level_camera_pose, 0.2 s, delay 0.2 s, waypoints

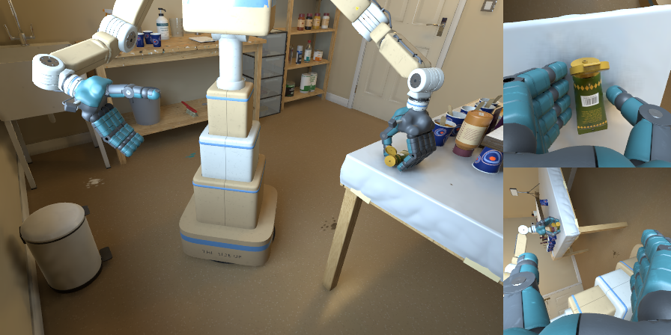R -318 351 795, 88 48 -6, -48 88 2, 156, tips 0 -96 180, 43 93 184, 14 93 184, -14 93 184, -43 93 184. L 537 497 882, 1 100 0, -52 1 86, 59, tips 0 45 180, 43 -40 184, 14 -40 184, -14 -40 184, -43 -40 184. Camera 524, 2 54 84, 100 -3 0
R421588449588548494452588502156t500500500i500500500m500500500r500500500l500500500 L634624471501600500448501586059t500500500i500500500m500500500r500500500l500500500

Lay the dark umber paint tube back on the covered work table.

R420588449588547495453588502156t500499500 L634622471500600500448500586091t500520500i500486500m500486500r500486500l500486500
